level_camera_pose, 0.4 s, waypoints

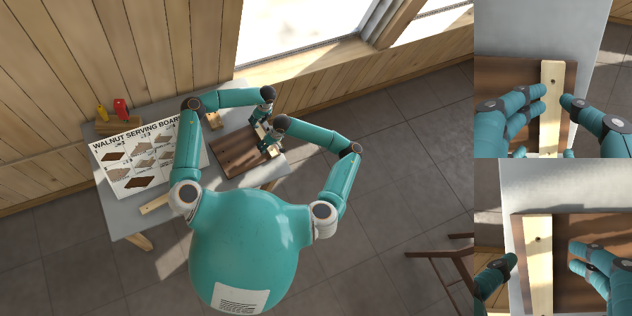R 263 1292 589, -5 100 3, -86 -3 -51, 60, tips 0 -51 145, 12 26 146, -12 27 146. L 223 1273 700, 2 100 1, 88 -3 48, 15, tips 0 16 145, 12 -16 146, -12 -16 147. Base. Camera 1359, 9 92 38, 100 -9 0
R566823397495600503414497449060t500500500i500500500m500500500 L556818425502600501588497548015t500500500i500500500m500500500 B500500500

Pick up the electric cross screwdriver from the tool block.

R566822397495600502414497449056t500511500i500507501m500506501 L556818425502600501588497548014t500499500i500501500m500501500
